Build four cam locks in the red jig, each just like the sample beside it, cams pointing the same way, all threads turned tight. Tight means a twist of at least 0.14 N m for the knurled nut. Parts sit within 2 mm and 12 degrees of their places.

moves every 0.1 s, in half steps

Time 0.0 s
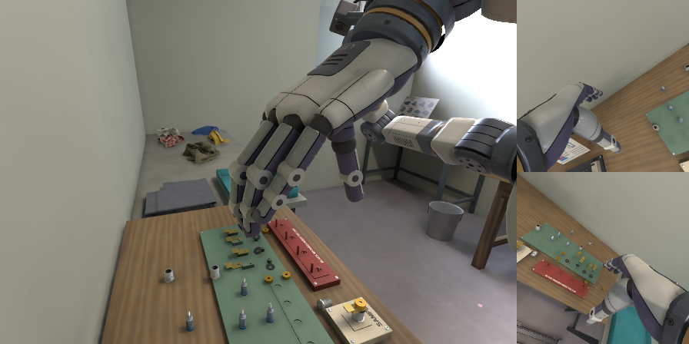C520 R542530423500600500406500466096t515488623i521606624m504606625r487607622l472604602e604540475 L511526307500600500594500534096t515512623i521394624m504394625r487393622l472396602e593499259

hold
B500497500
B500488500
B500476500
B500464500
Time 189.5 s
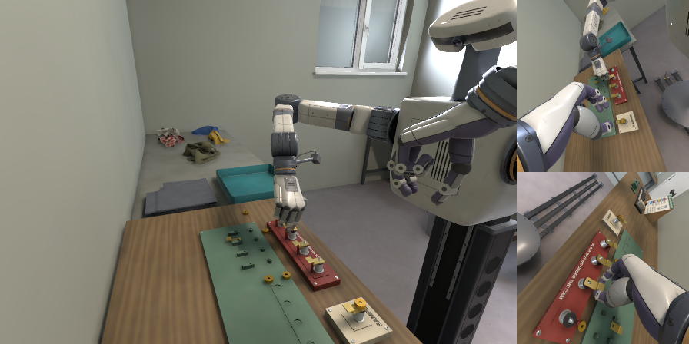C520 R521596409479597509527514405005t516532625i516560626m506544568r490541561l479540555e528530507 L563540342500600499554500416025t515473624i524433625m506433625r490460566l479461559e612549278

R502506499502506509500
R495506503498510501500
R492504506496514499500
R493502504502494501500
R494502498506472500500e492492485
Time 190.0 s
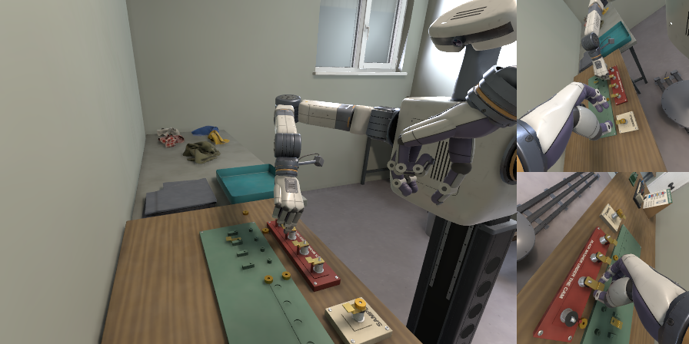C520 R520597409477597509526515405005t516532625i516560626m506544568r490541561l479540555e529530507 L563540342500600499554500416025t515473624i524433625m506433625r490460566l479461559e612549278

R494500500499492498500
R495500505489522493500t499505498
R498502506491510489500
R502502499497480489500
R501502496497482489500
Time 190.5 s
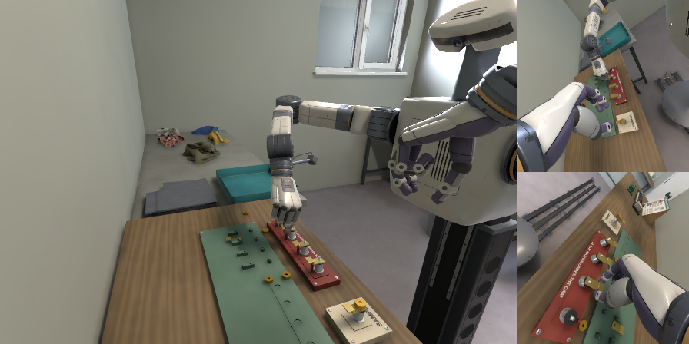C520 R519598409484599504531509406005t515532624i516560626m506544568r490541561l479540555e529531508 L563540342500600499554500416025t515473624i524433625m506433625r490460566l479461559e612549278

R501502498495502488500
R499500502494510492500
hold
hold
hold
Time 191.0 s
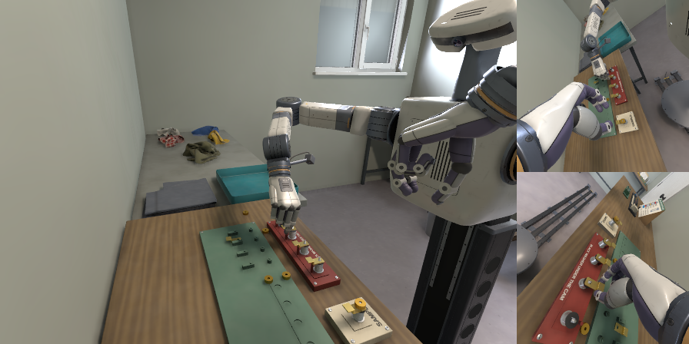C520 R519598409489599502528505404005t515532624i516560626m506544568r490541561l479540555e530532509 L563540342500600499554500416025t515473624i524433625m506433625r490460566l479461559e612549278

hold
hold
Rt501505499
R500500500500502500500t500502500i500498500
Rt500499500i500501500
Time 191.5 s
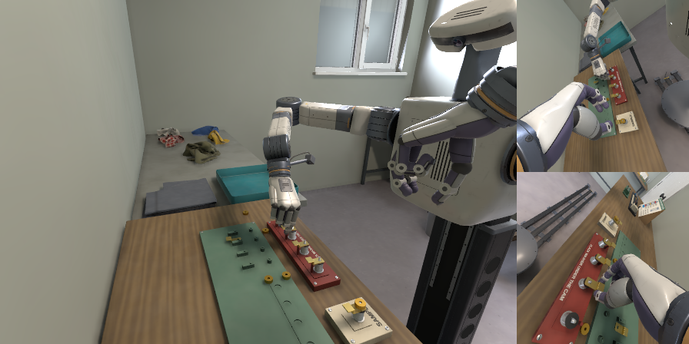C520 R519598409489599502527505404006t515532625i516561627m506544568r490541561l479540555e530532509 L563540342500600499554500416025t515473624i524433625m506433625r490460566l479461559e612549278

R500500500500500500500t500497500i500503500
R500500500t500495499i500504499
Rt500492500i499509499m500500502r500500502l500500502
Rt500495500i499506499l500499502
Rt500499500m500501503l500499503
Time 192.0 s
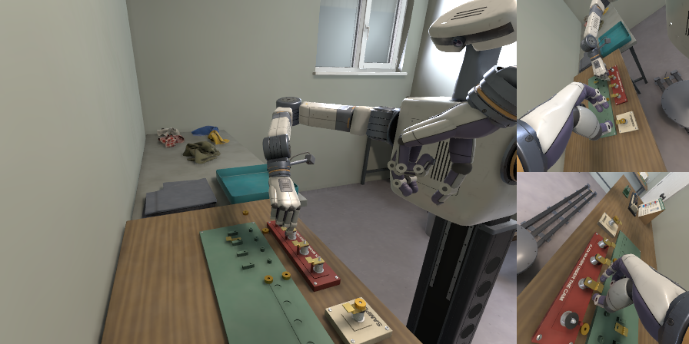C520 R519598409489599502528505404017t515524624i515568625m506544569r490541563l478540557e530532509 L563540342500600499554500416025t515473624i524433625m506433625r490460566l479461559e612549278

Rm500500502r500500502l500499503
R500498500m500500502r500500502l500500502
R500492500i500499500m500500502r500500502
R500478500m500500502r500500502l501500501
R500464500m500500502e502482501
R500466500e502482501
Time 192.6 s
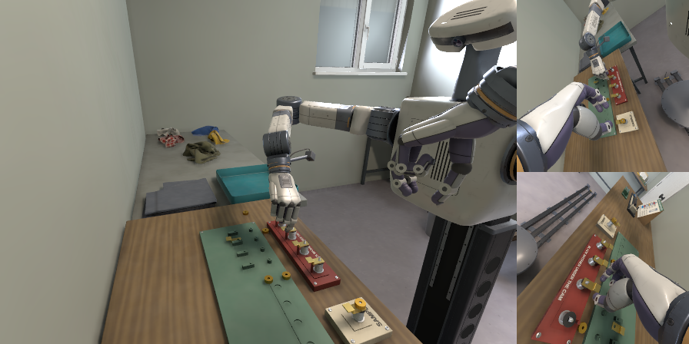C520 R519594409489599502528505404015t515526624i515568625m507544573r490541566l479539560e530531510 L563540342500600500554500416025t515473624i524433625m506433625r490460566l479461559e612549278

Rm500500502e501490498
hold
hold
hold
hold
